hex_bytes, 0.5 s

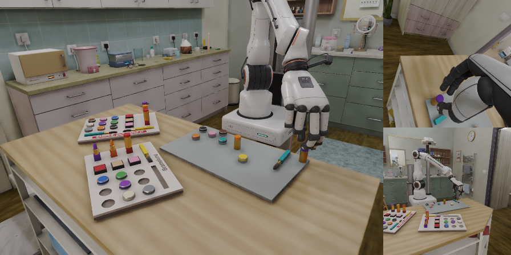R 316 337 652, 0 100 1, 2 1 -100, 26, tips 21 42 177, 33 90 178, 9 90 178, -14 58 94, -30 56 84. Base. Camera 421, -1 40 91, 100 3 0

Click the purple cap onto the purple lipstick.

81C802906800800800CF1800800800800800800800800800800800800800800800800800800
